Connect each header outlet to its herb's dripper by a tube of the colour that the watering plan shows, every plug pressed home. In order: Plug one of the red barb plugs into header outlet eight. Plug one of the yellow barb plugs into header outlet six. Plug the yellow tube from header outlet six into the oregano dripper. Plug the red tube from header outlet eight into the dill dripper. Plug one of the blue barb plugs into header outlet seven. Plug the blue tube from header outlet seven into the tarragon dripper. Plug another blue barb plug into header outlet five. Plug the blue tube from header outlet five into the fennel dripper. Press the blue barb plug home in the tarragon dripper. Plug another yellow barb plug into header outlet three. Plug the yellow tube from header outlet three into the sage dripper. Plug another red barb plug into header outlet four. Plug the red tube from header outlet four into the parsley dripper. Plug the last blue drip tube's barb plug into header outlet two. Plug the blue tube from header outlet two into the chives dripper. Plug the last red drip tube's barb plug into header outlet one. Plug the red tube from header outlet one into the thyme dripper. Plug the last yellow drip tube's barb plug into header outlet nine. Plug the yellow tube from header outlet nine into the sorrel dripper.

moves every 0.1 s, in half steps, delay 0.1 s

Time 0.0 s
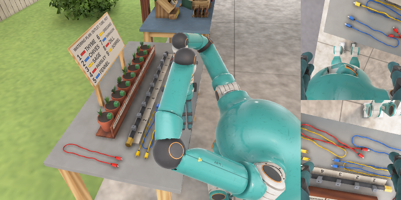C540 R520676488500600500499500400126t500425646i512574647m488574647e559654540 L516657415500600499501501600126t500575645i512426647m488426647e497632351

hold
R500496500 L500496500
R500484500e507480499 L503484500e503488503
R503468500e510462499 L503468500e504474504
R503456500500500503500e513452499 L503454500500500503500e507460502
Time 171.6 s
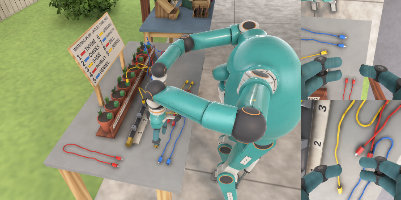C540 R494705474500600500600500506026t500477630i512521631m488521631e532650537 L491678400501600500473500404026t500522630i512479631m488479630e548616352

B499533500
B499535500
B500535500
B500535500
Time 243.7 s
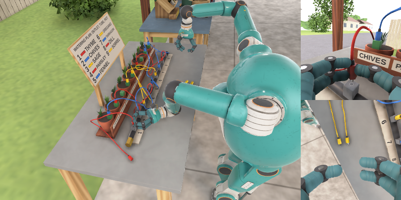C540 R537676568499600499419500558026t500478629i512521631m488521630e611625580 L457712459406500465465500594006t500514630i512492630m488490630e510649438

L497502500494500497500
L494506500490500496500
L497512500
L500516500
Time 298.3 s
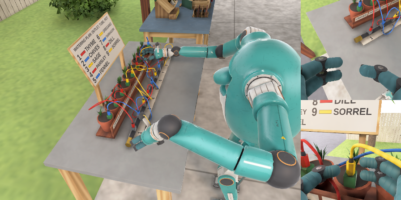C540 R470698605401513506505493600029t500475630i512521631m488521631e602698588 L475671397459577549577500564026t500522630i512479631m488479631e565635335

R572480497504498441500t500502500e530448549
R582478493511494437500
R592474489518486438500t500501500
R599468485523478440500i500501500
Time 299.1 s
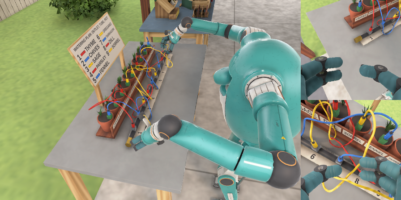C540 R510688601443582504468474591027t500477630i512521631m488521631e615662609 L475671397459577549577500564026t500522630i512479631m488479631e565635335

R607464481514456445500
R606466484510456446500
R604466484504454446500e508422503
R588472485503460453500e511422500
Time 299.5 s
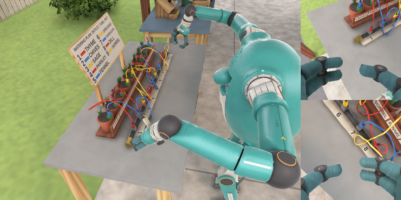C540 R535680598478598501433484572027t500477630i512521631m488521631e618645610 L475671397459577549577500564026t500522630i512479631m488479631e565635335

R562478490499472467500e507432496
R536490494498484480500e506464497
R514492500497494491500e501486499
R503502500
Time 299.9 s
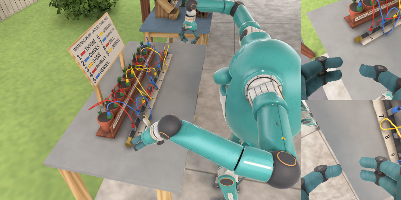C540 R547677596499600500419499559027t500477630i512521631m488521631e619635610 L475671397459577549577500564026t500522630i512479631m488479631e565635335

hold
hold
hold
hold
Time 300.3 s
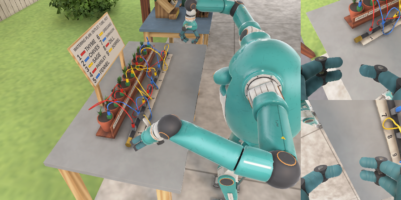C540 R547676596499600499419500559027t500477630i512521631m488521631e619635610 L475671397459577549577500564026t500522630i512479631m488479631e565635335

hold
hold
hold
hold
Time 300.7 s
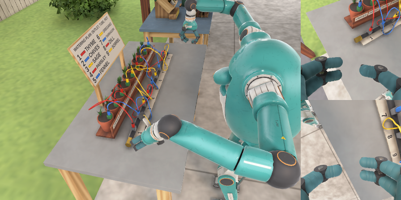C540 R547677596499600499419500559027t500477630i512521631m488521631e619635610 L475671397459577549577500564026t500522630i512479631m488479631e565635335

hold
hold
hold
hold
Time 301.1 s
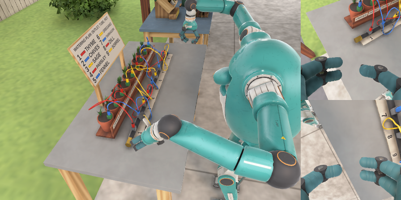C540 R547677596499600499419500559027t500477630i512521631m488521631e619635610 L475671397459577549577500564026t500522630i512479631m488479631e565635335

done
